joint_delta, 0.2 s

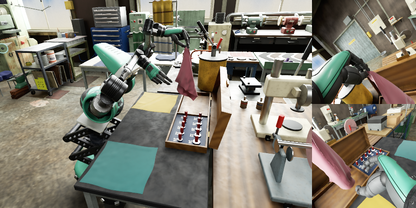R joints 164 34 -87 118 82 -115 160, 517 -91 200, 71 23 -66, 31 -95 0, 50, tips 15 14 124, 23 80 125, 6 79 126, -10 40 66, -21 39 60. L joints 164 -1 -76 56 57 -95 58, 610 -54 377, 57 9 -82, -81 -12 -57, 0, tips 15 -46 123, 24 -53 126, 5 -50 124, -10 -43 56, -22 -42 51. Torso joints 40. Base. Camera 633 -1125 606, -16 87 -47, 99 16 -3

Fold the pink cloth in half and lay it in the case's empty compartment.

R526457475467528500526499t500500500i500500500m500500500l501500500 L500500500502500500501500t502488495i497511496m500506497r500500500l500500500 B500500500
